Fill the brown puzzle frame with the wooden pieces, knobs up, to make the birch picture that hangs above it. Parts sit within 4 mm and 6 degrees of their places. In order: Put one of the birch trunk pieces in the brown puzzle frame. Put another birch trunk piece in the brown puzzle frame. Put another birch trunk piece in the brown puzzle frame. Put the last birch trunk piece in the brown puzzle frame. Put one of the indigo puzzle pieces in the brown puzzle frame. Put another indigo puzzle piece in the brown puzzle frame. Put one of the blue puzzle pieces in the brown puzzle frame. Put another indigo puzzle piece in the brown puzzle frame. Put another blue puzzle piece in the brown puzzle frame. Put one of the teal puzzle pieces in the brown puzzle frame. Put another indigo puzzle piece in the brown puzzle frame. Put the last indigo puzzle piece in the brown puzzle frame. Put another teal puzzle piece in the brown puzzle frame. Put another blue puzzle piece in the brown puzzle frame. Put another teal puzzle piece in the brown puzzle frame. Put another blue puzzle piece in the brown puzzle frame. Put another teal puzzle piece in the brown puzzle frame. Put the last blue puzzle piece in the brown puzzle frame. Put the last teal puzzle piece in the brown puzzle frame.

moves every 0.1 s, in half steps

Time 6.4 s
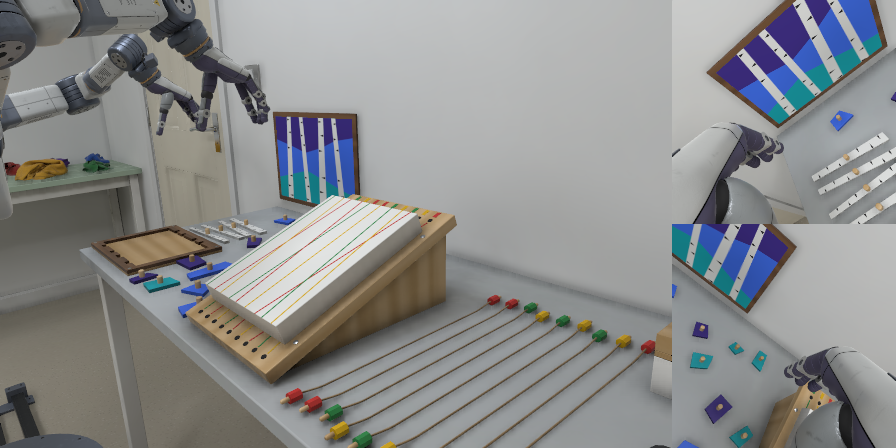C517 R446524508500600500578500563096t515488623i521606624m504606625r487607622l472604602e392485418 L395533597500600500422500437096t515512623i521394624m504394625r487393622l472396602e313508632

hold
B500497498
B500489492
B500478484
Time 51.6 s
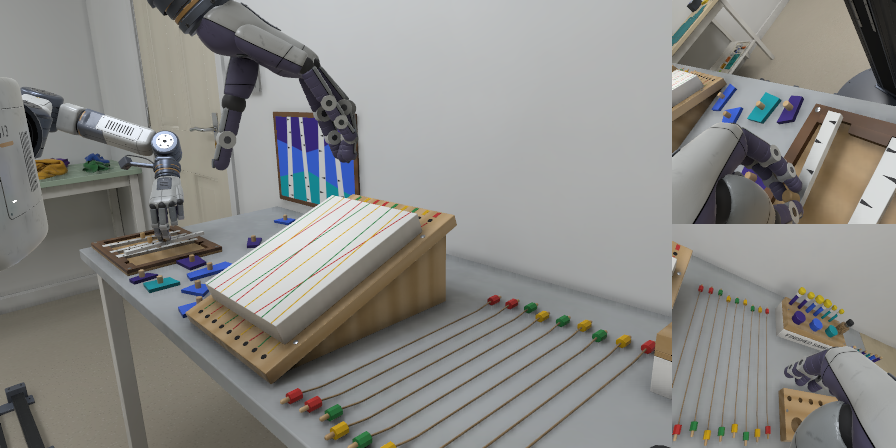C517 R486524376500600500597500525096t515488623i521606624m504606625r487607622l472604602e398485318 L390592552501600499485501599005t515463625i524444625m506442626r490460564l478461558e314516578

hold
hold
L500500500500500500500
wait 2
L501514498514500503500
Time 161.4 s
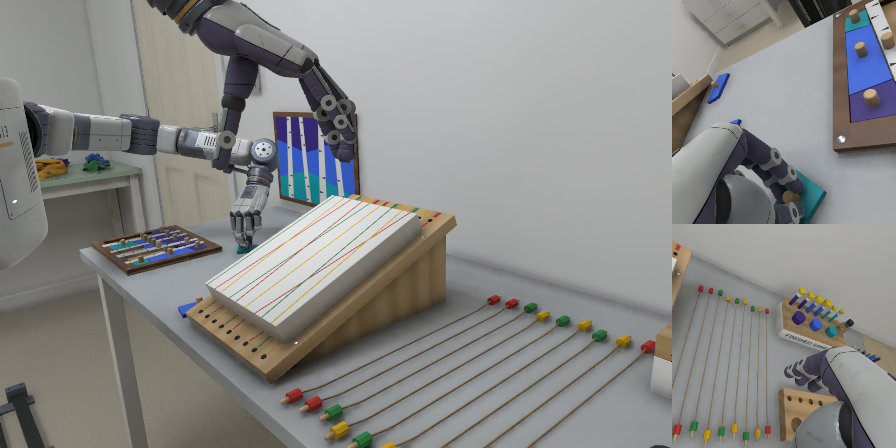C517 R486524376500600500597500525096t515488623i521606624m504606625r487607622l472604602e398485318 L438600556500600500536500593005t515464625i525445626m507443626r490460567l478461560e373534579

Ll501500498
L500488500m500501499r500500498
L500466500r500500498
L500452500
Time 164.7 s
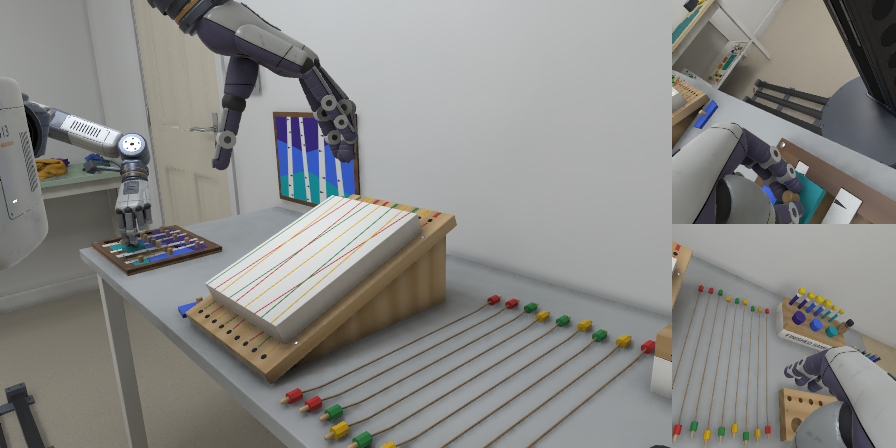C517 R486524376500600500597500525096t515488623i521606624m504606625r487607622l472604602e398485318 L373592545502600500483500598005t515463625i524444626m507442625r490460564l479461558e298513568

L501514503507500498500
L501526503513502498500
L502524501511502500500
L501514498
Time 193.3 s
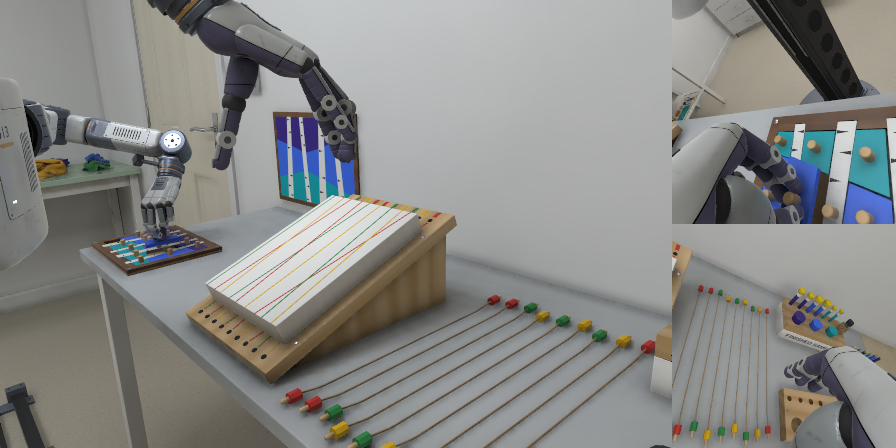C517 R486524376500600500597500525096t515488623i521606624m504606625r487607622l472604602e398485318 L386593555501600501523499597006t515466624i524445625m507445626r490459564l478460558e317525579

hold
hold
L503514499508500501500
L503526499516498504500
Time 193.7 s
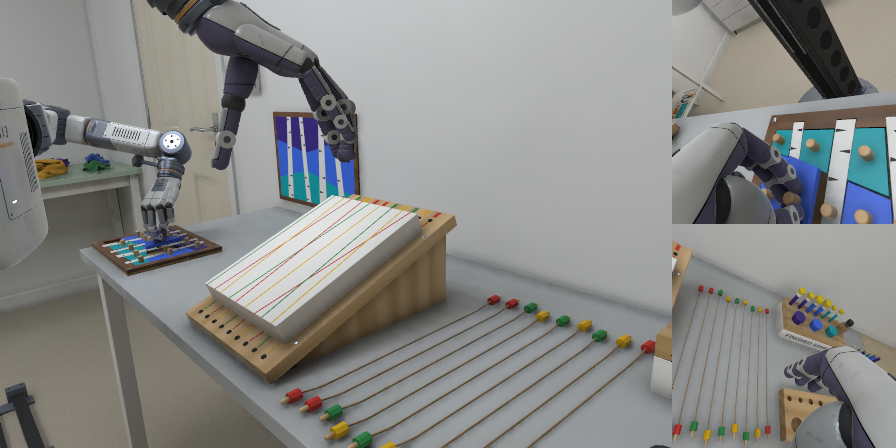C517 R486524376500600500597500525096t515488623i521606624m504606625r487607622l472604602e398485318 L386594555501600504522496597006t515466624i524445625m507445626r490459564l478460558e317525579

L503526499514498503500
L501516498
L498508495
L498504493
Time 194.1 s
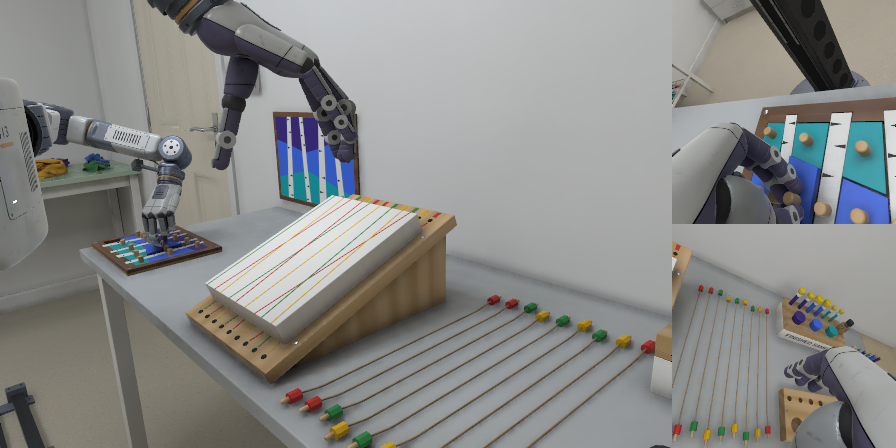C517 R486524376500600500597500525096t515488623i521606624m504606625r487607622l472604602e398485318 L386597555500600508522492597006t515466624i524445625m507445626r490459564l478460558e318525580

L499504496494500498500
L499508502491500497500
L499510504491500497500
L499510504492500497500
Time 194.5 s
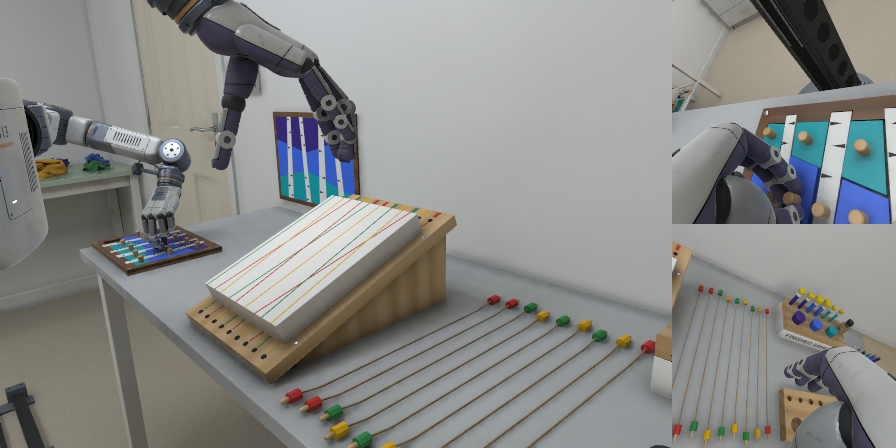C517 R486524376500600500597500525096t515488623i521606624m504606625r487607622l472604602e398485318 L386599555502600503522496598006t515466624i524445625m507445626r490459564l478460558e318525579

L499506502
L499504502
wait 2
Lt501498500r500500499
L500502500t500499500r500500499
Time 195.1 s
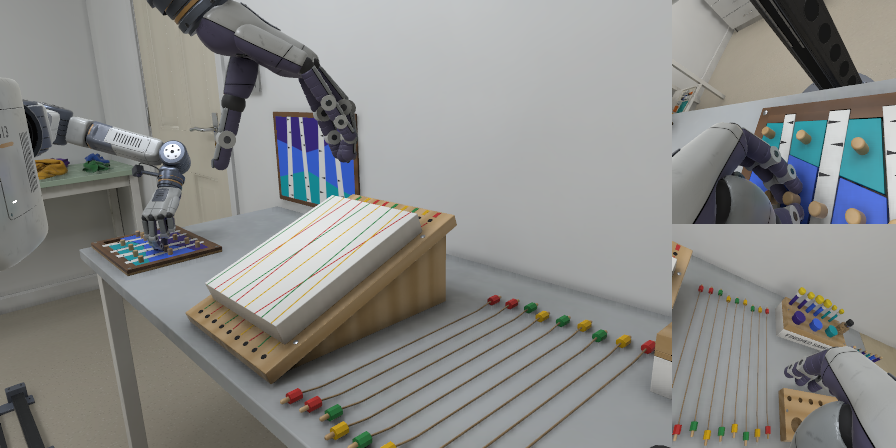C517 R486524376500600500597500525096t515488623i521606624m504606625r487607622l472604602e398485318 L386599555502600502521498598006t515466624i524445625m507445626r490459564l478460558e318525579

L500500500t500501500i500499500m500499500r500500501
L500494500t500503500i500496500m500496500r500500501
L500476500t500505500i500494500m500494500
L503460499t500509500i500488500m500487500l500500501
L516464491499488502500t500505500m500490500r500500501
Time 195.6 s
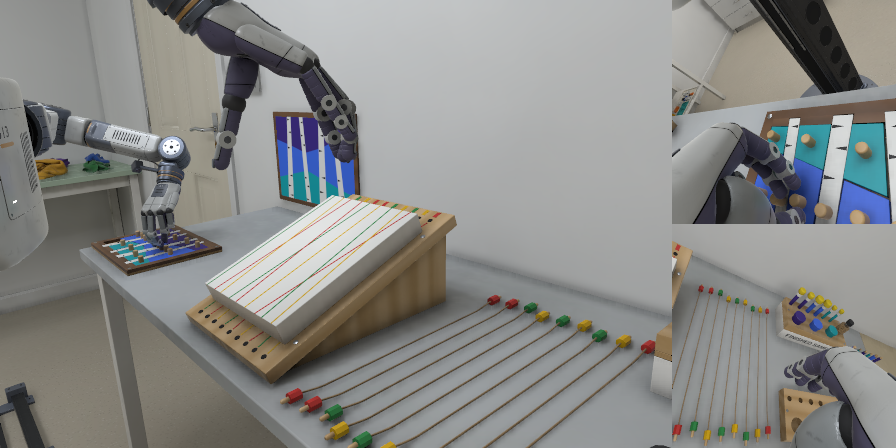C517 R486524376500600500597500525096t515488623i521606624m504606625r487607622l472604602e398485318 L386595555502600502522498598017t515471624i524439625m507439626r490459565l478460558e317525579

L537480480499474502500t500503500i500494500m500494500
L569494461499448504500
L598498446499428504500l501501501
L612500437499416504500
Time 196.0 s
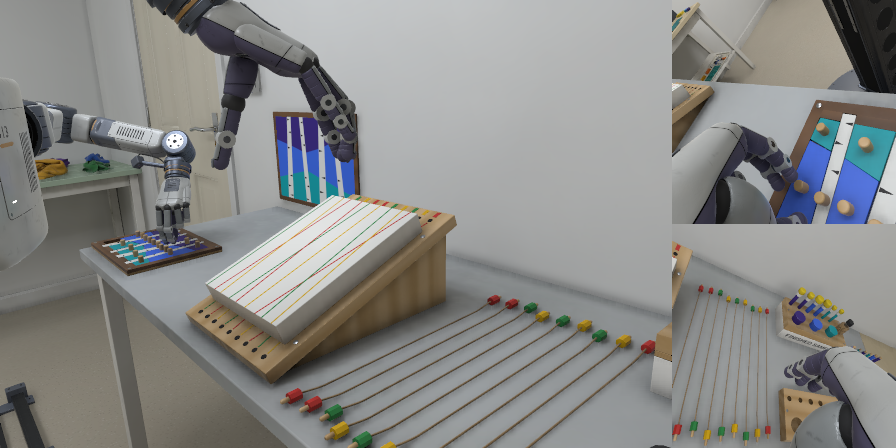C517 R486524376500600500597500525096t515488623i521606624m504606625r487607622l472604602e398485318 L395593550500600502497498600026t515474624i524433625m507432626r490459565l478460559e322524581

L616500434499414504500
L612500437497416503500
L609498440497418501500
L599500445496424501500
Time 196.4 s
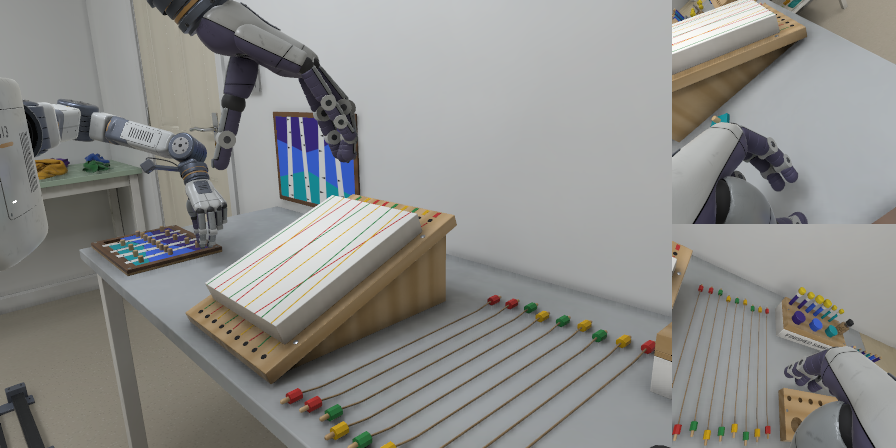C517 R486524376500600500597500525096t515488623i521606624m504606625r487607622l472604602e398485318 L420593536495600499438497579026t515474624i524433625m507432626r490459566l479461560e335524584

L589500447496430499500e576496508
L584500452496436499500e582492504
Re500500500 L583498454498438499500e590498499
Re498500499 L583500454498438499500e592516493
